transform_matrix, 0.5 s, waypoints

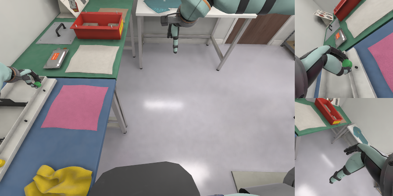R 556 -153 294, 0 0 -100, 100 0 0, 81, tips 13 -10 103, 18 89 104, 3 89 105. L 600 495 78, 0 -1 -100, -99 -14 1, 19, tips 12 -22 104, 20 -54 106, 5 -55 105. Base. Camera 116 -7 576, 57 -7 -82, -11 -99 1
right matrix: 0.002 1.000 -0.002 0.556 1.000 -0.002 -0.002 -0.153 -0.002 -0.002 -1.000 0.294; gripper: 0.081; thumb: 0.013 -0.010 0.103; index: 0.018 0.089 0.104; middle: 0.003 0.089 0.105
left matrix: 0.138 -0.990 -0.004 0.600 -0.990 -0.137 -0.005 0.495 0.005 0.005 -1.000 0.078; gripper: 0.019; thumb: 0.012 -0.022 0.104; index: 0.020 -0.054 0.106; middle: 0.005 -0.055 0.105
base: 0.000 0.000 0.000

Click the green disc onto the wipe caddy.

right matrix: 0.002 1.000 -0.003 0.556 1.000 -0.002 -0.003 -0.153 -0.003 -0.003 -1.000 0.294
left matrix: 0.139 -0.990 0.000 0.603 -0.990 -0.139 -0.003 0.495 0.003 0.000 -1.000 0.075; gripper: 0.005; thumb: 0.015 -0.036 0.100; index: 0.019 -0.045 0.103; middle: 0.004 -0.050 0.103
